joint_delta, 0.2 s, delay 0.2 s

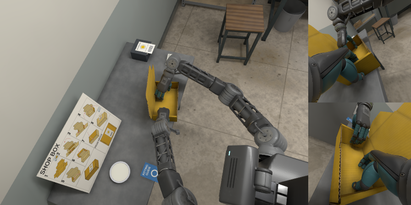R joints 48 50 -21 64 87 -96 -74, 582 -455 817, 2 0 -100, 29 96 0, 57, tips 16 11 124, 21 83 125, 5 83 125, -13 83 121. L joints 108 -20 -128 58 151 -22 -29, 528 -299 828, 7 -13 -99, -25 96 -15, 22, tips 16 -33 122, 21 -70 125, 4 -70 125, -13 -70 121. Torso joints 183. Base. Camera 347 133 1973, 22 -40 -89, -94 -34 -8

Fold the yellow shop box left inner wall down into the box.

R481501502509502509502496t500504500i500500500m499500500r500500500 L483466518429420384558484t501489497i499512498m500506499r501503500 B500500500
